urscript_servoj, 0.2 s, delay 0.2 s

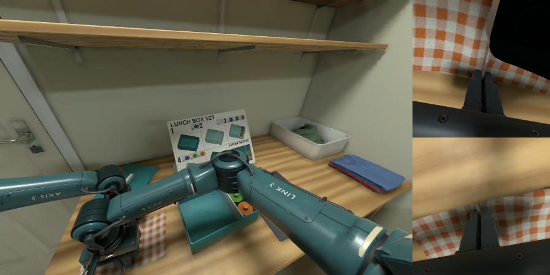R joints 80 -12 -99 84 -100 82 -86, 328 151 14, 0 1 -100, -5 100 1, 3. L joints 94 37 -114 104 -93 68 70, 440 155 14, 1 0 -100, -5 100 0, 3. Torso joints 327. Base. Camera 116 -24 501, 84 -22 -49, -26 -97 0
servoj([1.3890, -0.2023, -1.7262, 1.4646, -1.7389, 1.4283, -1.4976]) # right
rq_move(249) # right
servoj([1.6469, 0.6490, -1.9937, 1.8135, -1.6153, 1.1849, 1.2145]) # left
rq_move(249) # left
set_torso([0.327])
set_base([0.000, 0.000, 0.0000])

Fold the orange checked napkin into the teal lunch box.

servoj([1.4112, -0.2003, -1.7071, 1.4764, -1.7181, 1.4534, -1.4938]) # right
rq_move(243) # right
servoj([1.6929, 0.6534, -2.0111, 1.8339, -1.5842, 1.1878, 1.2165]) # left
rq_move(255) # left
set_torso([0.325])
